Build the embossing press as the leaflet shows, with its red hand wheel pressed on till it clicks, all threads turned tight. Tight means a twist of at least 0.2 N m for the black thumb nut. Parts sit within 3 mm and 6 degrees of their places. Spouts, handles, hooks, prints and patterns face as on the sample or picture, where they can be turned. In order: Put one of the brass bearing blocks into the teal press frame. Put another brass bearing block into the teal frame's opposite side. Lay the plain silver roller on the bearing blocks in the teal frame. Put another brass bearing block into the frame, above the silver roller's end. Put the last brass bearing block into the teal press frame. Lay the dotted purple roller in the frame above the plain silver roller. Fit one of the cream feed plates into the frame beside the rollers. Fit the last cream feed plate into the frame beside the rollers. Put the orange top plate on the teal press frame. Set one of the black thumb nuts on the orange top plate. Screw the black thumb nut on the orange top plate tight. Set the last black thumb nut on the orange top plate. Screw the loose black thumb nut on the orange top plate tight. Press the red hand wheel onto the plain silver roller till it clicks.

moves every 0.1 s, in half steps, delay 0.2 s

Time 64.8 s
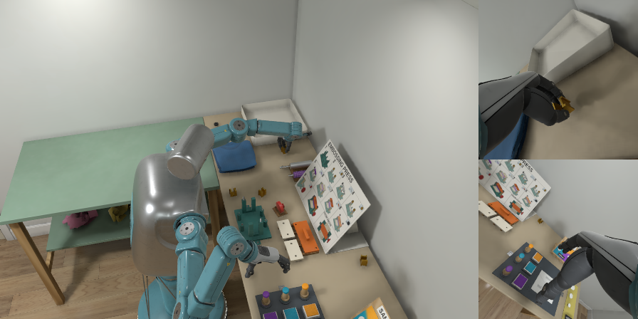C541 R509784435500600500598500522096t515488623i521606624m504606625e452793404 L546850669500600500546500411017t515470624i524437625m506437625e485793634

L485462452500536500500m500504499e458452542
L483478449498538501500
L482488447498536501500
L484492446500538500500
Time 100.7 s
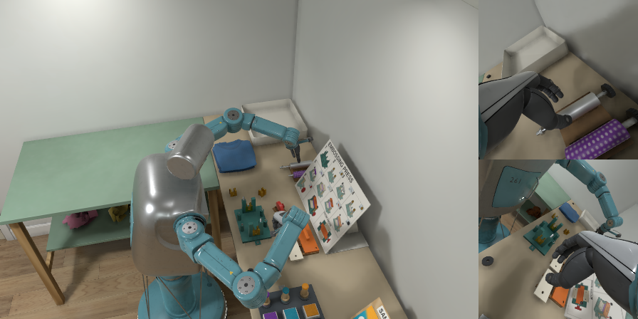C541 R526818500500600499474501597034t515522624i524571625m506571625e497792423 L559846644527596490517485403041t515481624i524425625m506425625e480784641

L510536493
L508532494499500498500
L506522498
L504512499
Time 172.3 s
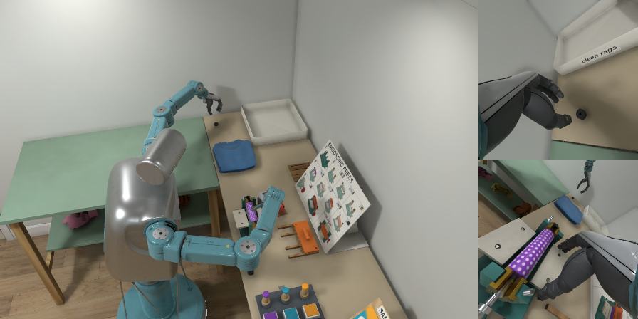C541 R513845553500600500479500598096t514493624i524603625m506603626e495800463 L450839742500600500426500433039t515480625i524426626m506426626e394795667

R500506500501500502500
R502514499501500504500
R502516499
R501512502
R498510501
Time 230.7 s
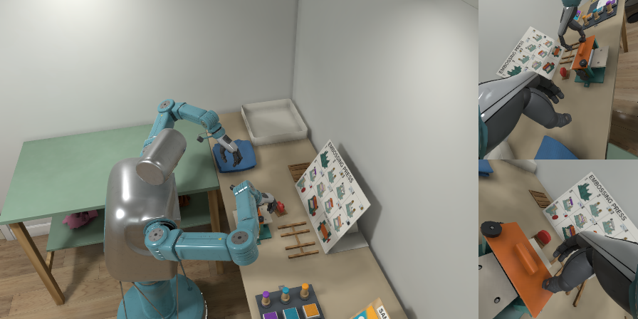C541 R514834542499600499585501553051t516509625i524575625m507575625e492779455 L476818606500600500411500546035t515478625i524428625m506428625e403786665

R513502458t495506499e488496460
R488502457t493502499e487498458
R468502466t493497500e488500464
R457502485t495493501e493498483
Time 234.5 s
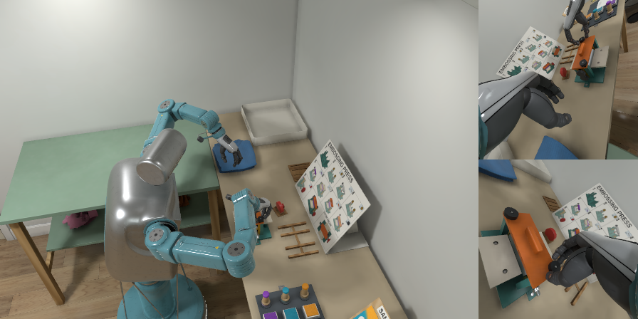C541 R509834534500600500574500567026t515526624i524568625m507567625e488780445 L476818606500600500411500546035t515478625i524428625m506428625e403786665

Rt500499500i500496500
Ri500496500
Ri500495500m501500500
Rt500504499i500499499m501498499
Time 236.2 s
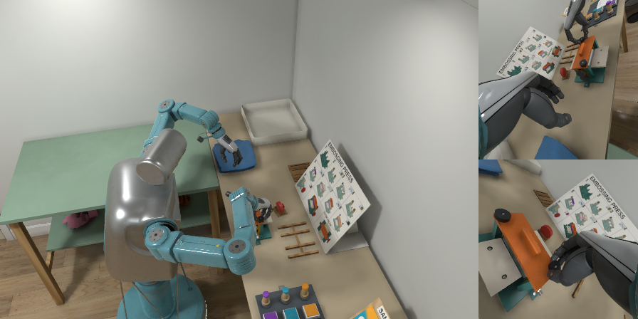C541 R509834534499600500587501550018t515530624i524561625m506564625e489780447 L476818606500600500411500546035t515478625i524428625m506428625e403786665

R504500499499610498500t503514496
R503500498499610498500t505515496i498493498m500493497e499468606
R503500498499610498500t506518495i498493498m500492497e487456600
R502500496497604499500t508520494i498492497m500490496e480454590
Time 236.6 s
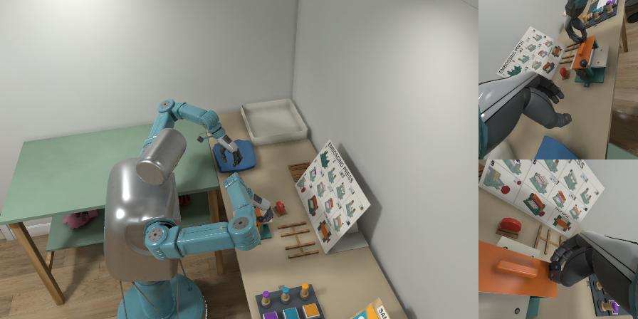C541 R509834535500600500598500482018t512529624i524560625m506564625e493776467 L476818606500600500411500546035t515478625i524428625m506428625e403786665

R499498496498566501500t505520493i498492497
R499498496500526500500m500489495
Rt507520494i499494498
hold
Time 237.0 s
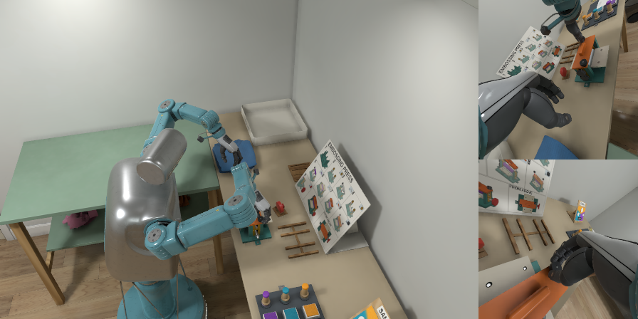C541 R510834535500600499565500424017t512530624i523558624m507565625e490768484 L477819607500600500411500546035t515478625i524428625m506428625e403786665

hold
R496500498
R496500498501508502500e499496503
R495500496501544502500e487488530
R497500495499584503500t508520494m498487495e480482557
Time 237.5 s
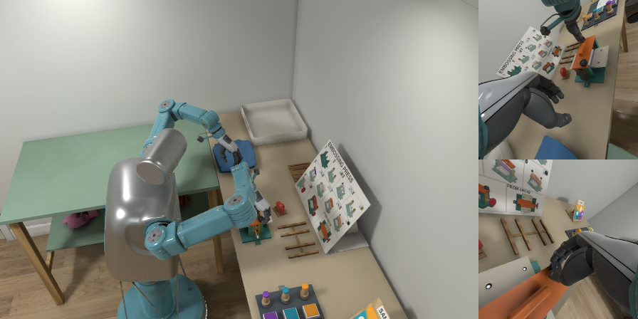C541 R510834535501600500564499423016t512531624i524558624m508565625e490768485 L477818606500600500411500546035t515478625i524428625m506428625e403786665

R497500495498606501500e480492561
R495500496500604500500t510520493
R495500496500566500500
R493502497501526502500t507521493i498492498m499485494
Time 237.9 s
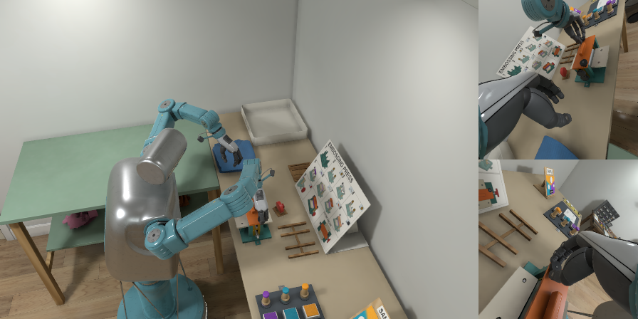C541 R510834534501600499509499400017t511530624i524558624m506566625e486766494 L477818606500600500411500546035t515478625i524428625m506428625e403786665

R490500499
hold
Rt502515495i498497498m500488495
Rt501505499i499499500m500496499
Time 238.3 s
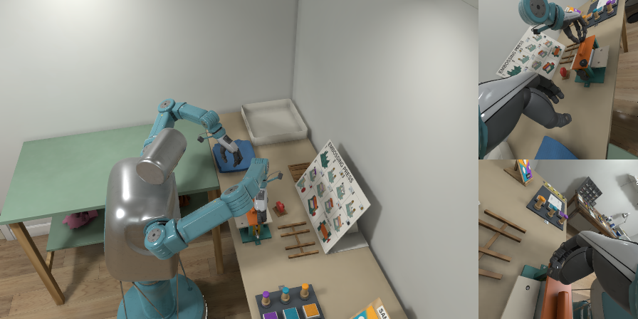C541 R511834534502600499489499401013t517532624i524555624m506565625e487768497 L477818606500600500411500546035t515478625i524428625m506428625e403785665

Rt500499500i500501500m500501500
Ri500501500m499501500
Rt501499500i500502500m500502500
Rt501498500i500503500m500502500
Rt500494499i500509500m500505499
Rt499493500i500514501
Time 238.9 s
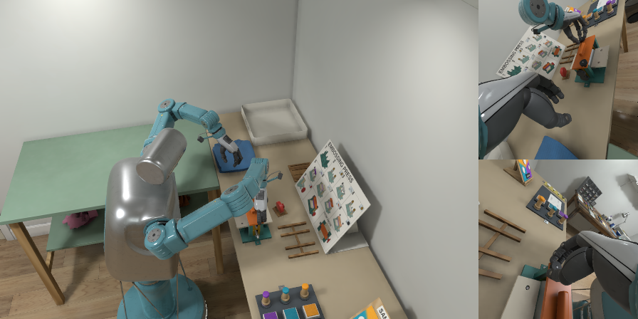C541 R511834534502600499489499401018t517530624i525557624m506568626e486768497 L477818606500600500411500546035t515478625i524428625m506428625e403785665

Rt498495500i499513500m500502500
Ri499507500m500499500
Ri499501500
Rm500499500
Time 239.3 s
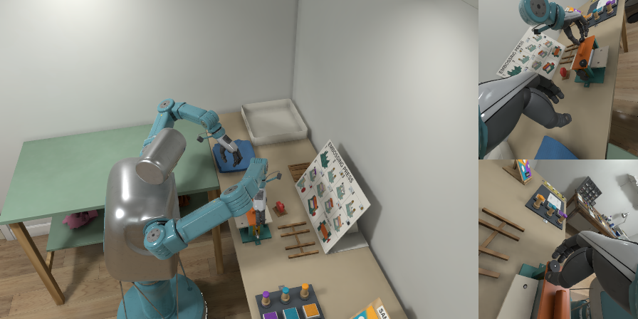C541 R509834534501600499489500401033t516524624i524571625m506572625e486768496 L476818606500600500411500546035t515478625i524428625m506428625e403785665

hold
R497500499e497494502 Le500502500
R496500498501492502500e497490495
R496500498501454502500e495478489
R498500501500414500500
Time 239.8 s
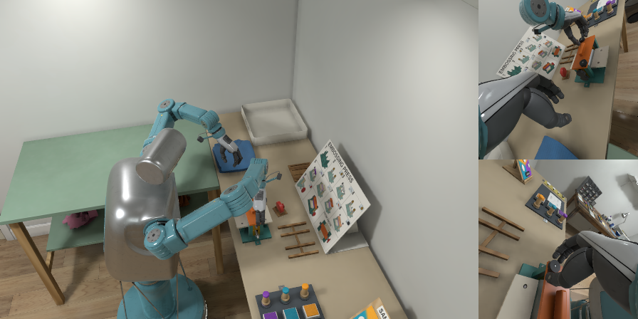C541 R509834534500600500490500401033t516523624i524571625m506570625e486768496 L477818606500600500411500546035t515478625i524428625m506428625e403785665

R498498501500394500500
R498500501500390500500
R500500500500390500500e497470435
R500500500500390500500
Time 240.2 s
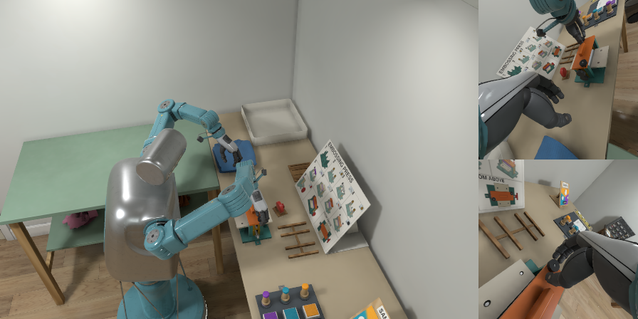C541 R509834534500600500550500413033t516523624i524571625m506570625e485762491 L476818606500600500411500546035t515478625i524428625m506428625e403786665

R499500498500390500500
R500500500501390502500e500500402
R500500500501392502500
R500500500500392500500
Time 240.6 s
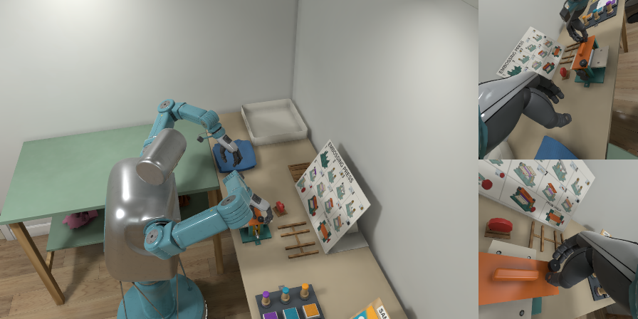C541 R509834534500600500594500467033t516523624i524571625m506570625e486758475 L476818606500600500411500546035t515478625i524428625m506428625e403786665

R499500498500392500500e491528403
R502500499500398500500
R503498501500434500500
hold
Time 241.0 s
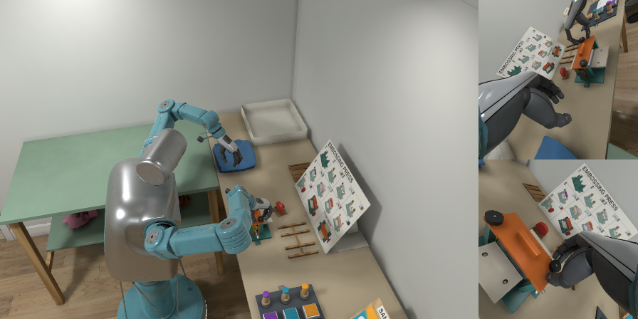C541 R508834534500600499584500554033t516523624i524571625m506570625e485762453 L477818606500600500411500546035t515478625i524428625m506428625e403786665

R500500500501496502500
hold
hold
hold
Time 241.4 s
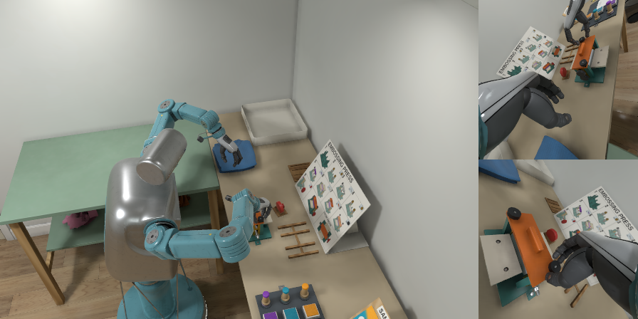C541 R508834534500600500572500570033t516523624i524571625m506570625e484764447 L476818606500600500411500546035t515478625i524428625m506428625e403786665

hold
Rt499504500i500496500m500495500
hold
Rm500495500
Rt500503500i500496500m500495500
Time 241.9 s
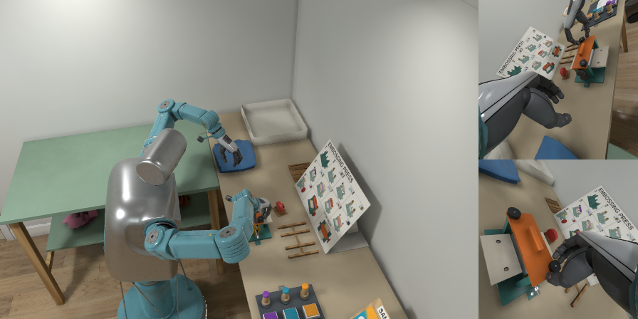C541 R508834534500600500572500569029t515525624i524569625m506568625e484765447 L476818606500600500411500546035t515478625i524428625m506428625e403786665

Rt500503501m501500500
R500500500t500503500i500496500m500501499
Rt500504500i500496500
Rt500500499i500499501
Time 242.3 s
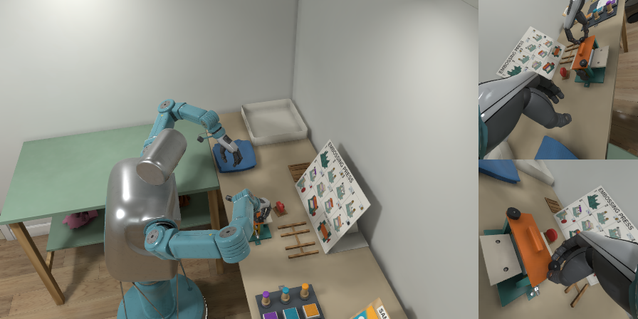C541 R509834534500600500572500569022t515529625i524564625m507566625e484765447 L476818606500600500411500546035t515478625i524428625m506428625e403786665

Rt500506498i500498499m500496499
Rt501514496i499495498m500493498
Rt502520494i498492497m500490497
Rt501517496i499493498m500492498
Rt501513496i499494498m499493498
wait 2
R500502500500544500500e511504524
R501502502500590500500
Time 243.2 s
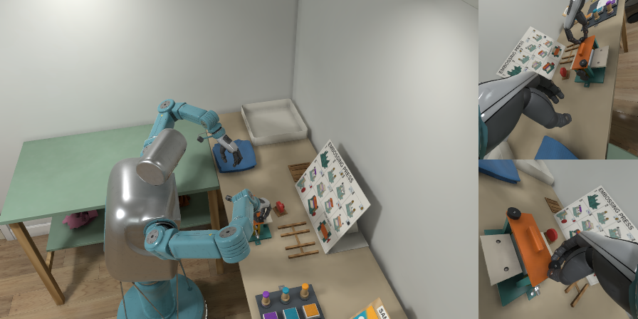C541 R508834534500600500572500569018t516531624i524563625m506565625e484765447 L476818606500600500411500546035t515478625i524428625m506428625e403786665

R503500501499608498500t502514496m500492497
R504500499499610498500t505516495i499494498m500489496e510474602
R504500499500610500500t508518494i498494498m500488495
R505500497499612498500t511520494i498494498
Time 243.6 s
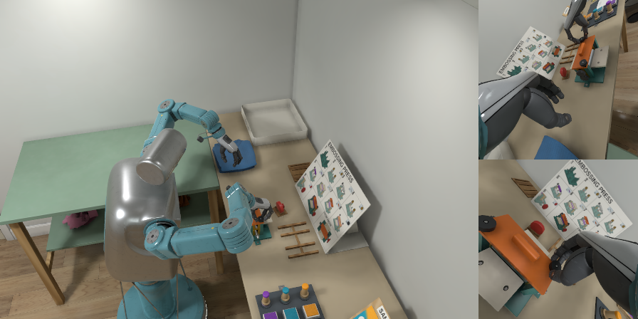C541 R508834534500600500597500526018t510532623i524561624m506566625e487763458 L476818606500600500411500546035t515478625i524428625m506428625e403786665

R502500499500612500500t514520494i498492498e499502597
R501500502500604500500e493502591
R501500502497566499500t516520494i497490497m499492497
R501500502500526500500
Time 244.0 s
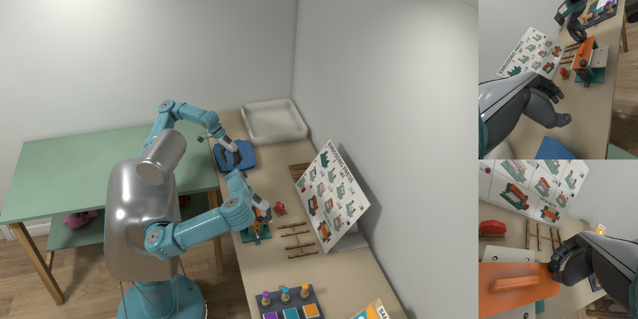C541 R509834534500600500586500448016t507532623i525563625m506563624e487762479 L476818606500600500411500546035t515478625i524428625m506428625e403786665

hold
hold
Rt515520493
R500500500500508500500
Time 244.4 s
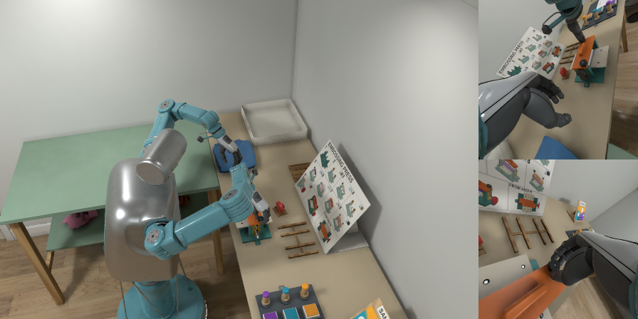C541 R509834534500600499567500426016t509532623i524563625m506564624e487762485 L476818606500600500411500546035t515478625i524428625m506428625e403786665

R501500502500544500500t516520493i498489496e497506528
R503500501502586499500
R504500502502606499500e497522553
R506500501500604500500t517519493i496487495m500495498
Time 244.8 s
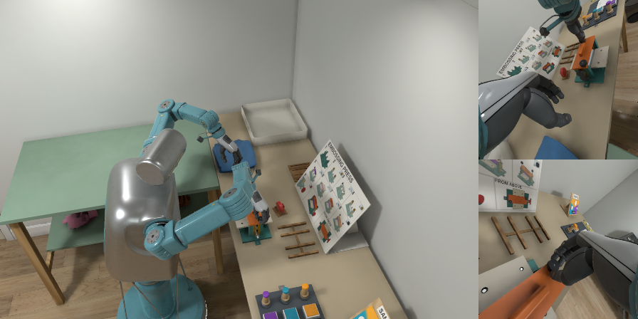C541 R508834534500600499550499413015t509533623i525564625m505561624e486762488 L476818606500600500411500546035t515478625i524428625m506428625e403786665

R509500503502566499500
R513500501502526499500t509518494i498488497m500496499
hold
R510500501
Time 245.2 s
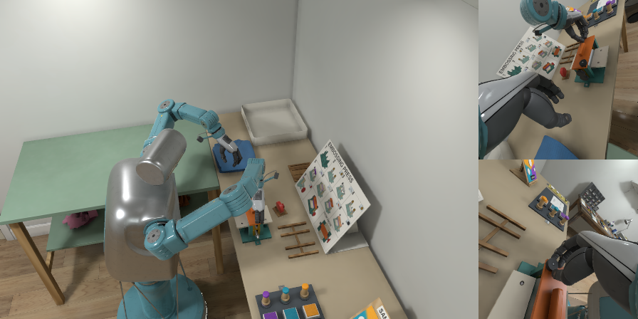C541 R508834534500600499495499400011t508535622i524565625m505558622e486767496 L476818606500600500411500546035t515478625i524428625m506428625e403786665

Rt509512497i498490497
Rt504503499i499497499m500499499
Rt501498500i500501500m500501500
Rt501498500i500502500m500502500
Rt502498500i500502500m500502500
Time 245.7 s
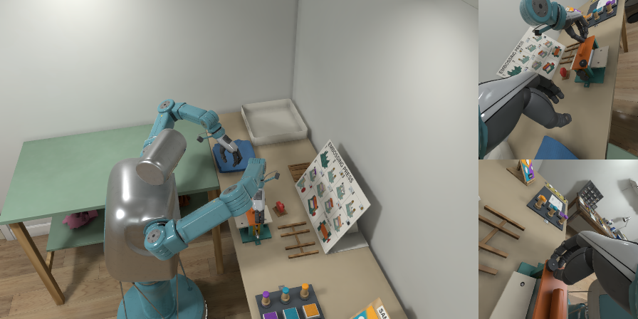C541 R508834534500600499493499400010t504537622i525565626m505558623e486768497 L476818606500600500411500546035t515478625i524428625m506428625e403786665

Rt502498501i499502500m500502500
Rt503493501i499505500m500506501
Rt507487502i499507500m501512502
Rt507489502i500505500m502514502
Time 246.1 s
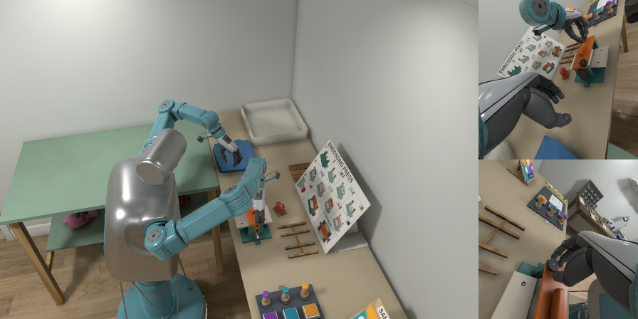C541 R508834534500600499493499400016t505533622i525568626m505560623e486768497 L476818606500600500411500546035t515478625i524428625m506428625e403786665

Rt506494501i500501499
Rt504498501i500499500m501502501
Rm500498500
hold
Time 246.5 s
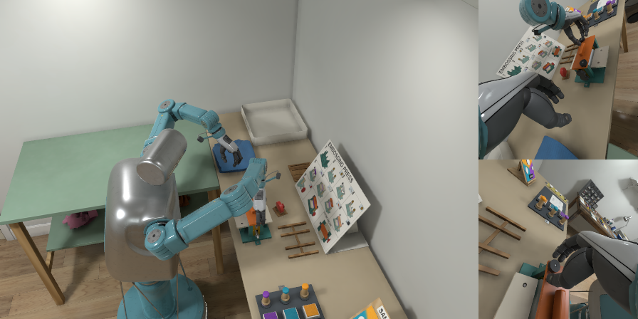C541 R509834534500600499493499400036t513522624i524572625m507575625e486768496 L476818606500600500411500546035t515478625i524428625m506428625e403786665

hold
R500498500
R500488500
R501476497e492482496
R498462487500492500500e483458489
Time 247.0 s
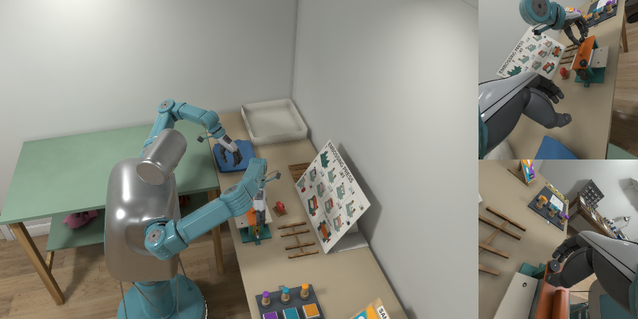C541 R509834534500600500493500400036t515522625i524572626m506572625e486768496 L476818606500600500411500546035t515478625i524428625m506428625e403786665

R494456473500482500500e481446472
R490464459500472500500e486450454
R490482452500466500500
R490490449500464500500
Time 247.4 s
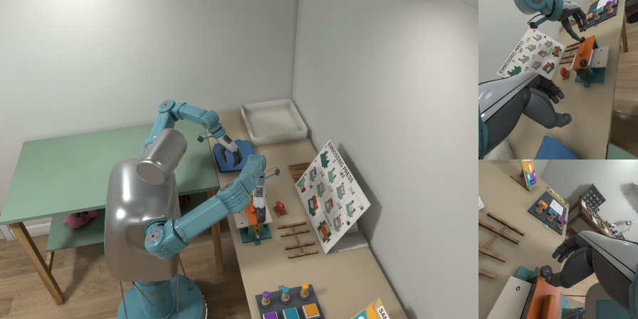C541 R509827531500600500499500400036t515522625i524572626m506572625e484760493 L476818606500600500411500546035t515478625i524428625m506428625e403786665

R489490447500462500500
R488488446500462500500
R488490446498464501500
R489490447498464501500
